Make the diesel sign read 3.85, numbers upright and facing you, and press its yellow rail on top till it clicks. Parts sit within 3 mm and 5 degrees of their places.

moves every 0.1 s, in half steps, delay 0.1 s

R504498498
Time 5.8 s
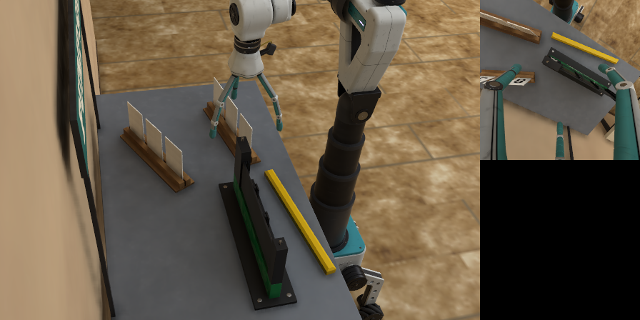C542 R514707516500600500522500402175t500404700i583548700m417548700e501647607

R503498500500482500500t500506500i495497500m505497500
R501498498500452500500t500512500i490494500m510494500
R501500498500418500500t500512500i490494500m510494500
R503500497500390500500t500511500i491495500m509495500
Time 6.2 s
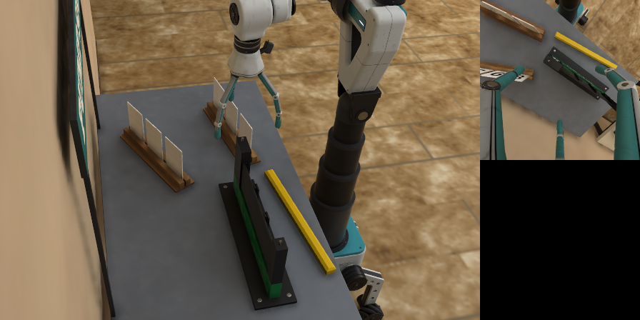C542 R514707516500600500538500407161t500413700i575543700m425543700e501647607

R504500498500376500500t500511500i490495500m510495500e497522495
R504498498500368500500t500511500i490495500m510495500
R504496498499376502500t500511500i491495500m509495500e502490501
R504498498499390502500t500511500i491494500m509494500
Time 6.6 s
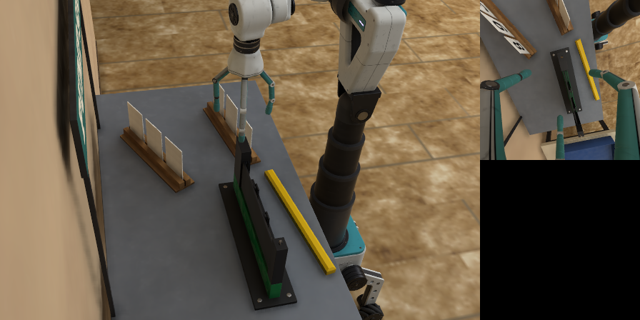C542 R514707516501600500585499448136t500426700i565538700m435538700e501651606

R503498500500420503500t500511500i491494500m509494500e502490501
R504500498500456500500t500511500i490494500m510494500
Rt500511500i490495500m510494500
R503498497500496500500t500511500i490494500m510494500
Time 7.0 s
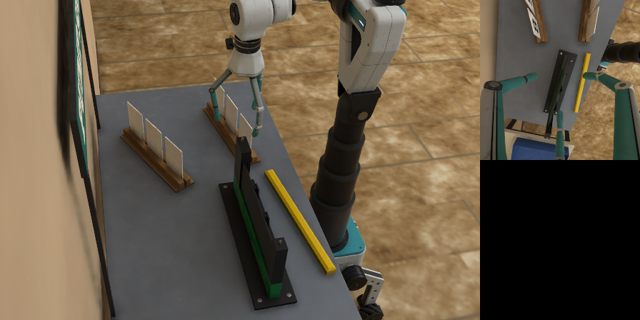C542 R514707516500600500600500499106t500442700i552530700m448530700e501650606

Rt500511500i490494500m510494500
Rt500512500i490494500m510494500
Rt500512500i490494500m510494500
Rt500512500i490494500m511494500 B499503502
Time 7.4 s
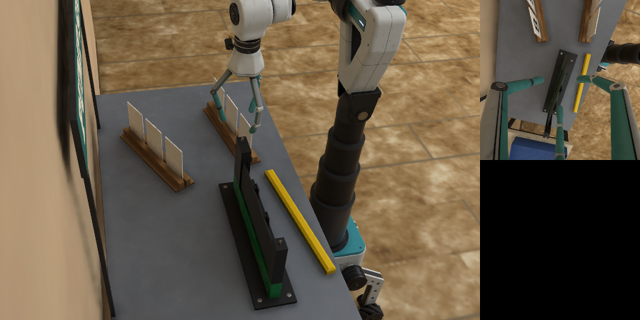C542 R514707516500600500600500500076t500457700i539523700m461522700e501650606

Rt500512500i489494500m511494500 B497513509
Rt500513500i489494500m511494500 B493527518
Rt500506500i490494500m510494500 B489541527
Rt500505500i495497500m505497500 B486551534
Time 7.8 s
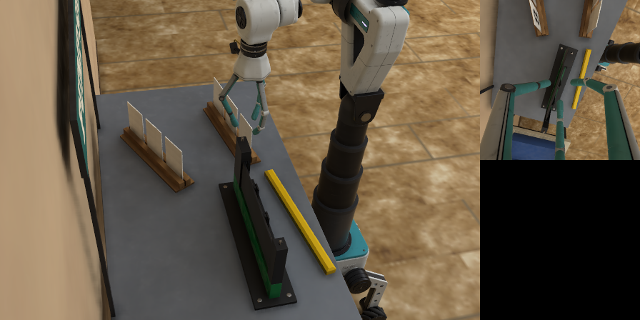C542 R520707508501600499600499504045t500473700i526515700m474515700e503650597

Rt500504499i496498499m504498499 B485555538
Rt500512497i488493496m512493496 B485554538
Rt500501500i499499500m501500500 B486548534
Rt500497501 B488538527
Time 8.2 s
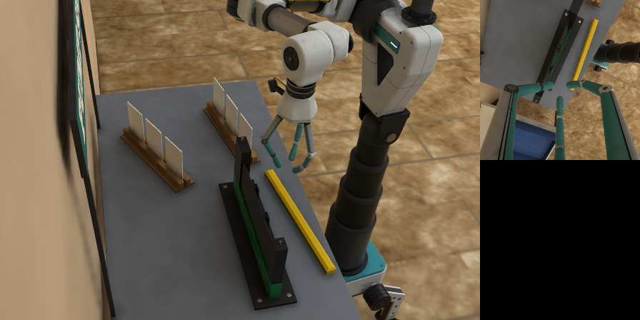C542 R541708477500600501599500514031t500479699i520511699m481511699e516650564

B492525519
B497510509
Rm499500500
hold
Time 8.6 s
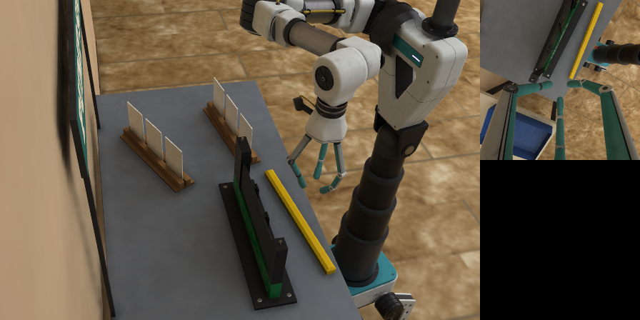C542 R554708463500600501598500520035t500476700i521512700m479512700e522650551

hold
hold
hold
hold
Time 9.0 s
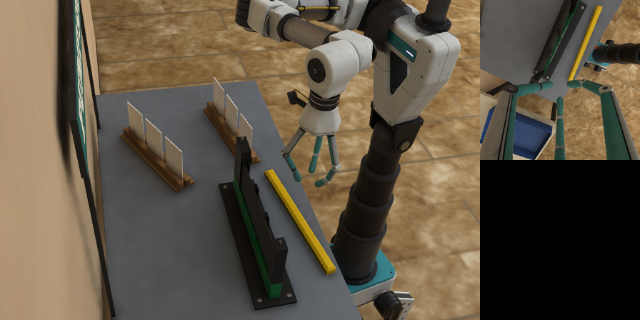C542 R552707466500600500598500520035t500476700i521512700m479512700e521650551

hold
hold
hold
R503498500 B500500500
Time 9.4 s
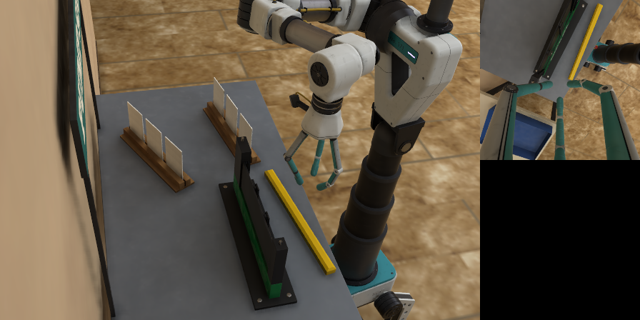C542 R553707464500600500598500520035t500476700i521512700m479512700e522650550

R502500499
R499502493497500500500
R495504484490502497500
R489506476485502497500
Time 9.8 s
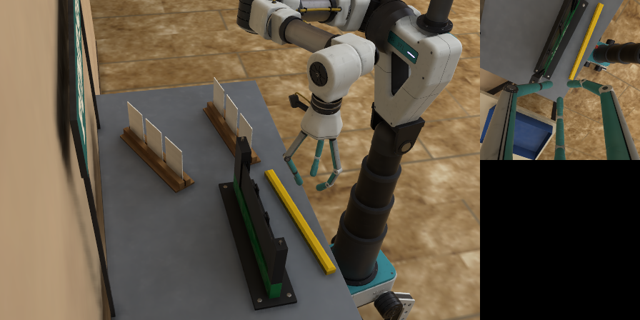C542 R552708464500600499598500520035t500476700i521512700m479512700e522650550

R481510469478504495500
R476512460472504494500
R470512452467506493500
R460510447461506493500
